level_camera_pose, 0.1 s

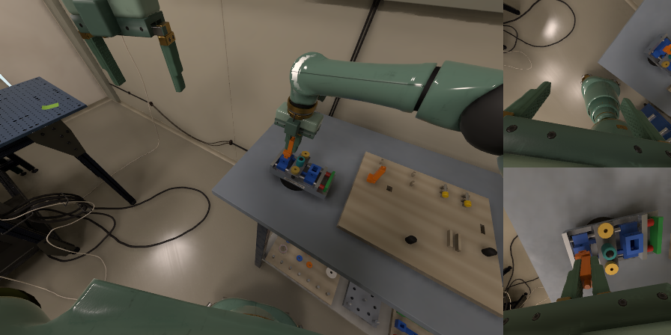R 120 388 388, 0 100 0, 84 0 -55, 13. L -186 157 324, 0 100 0, 98 0 -19, 110. Base. Camera 515, 0 78 62, 100 0 0
R530597347500600500584500445013 L454539331500600500598500481110 B500500500

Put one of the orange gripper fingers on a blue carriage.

R530599347500600500584500445000
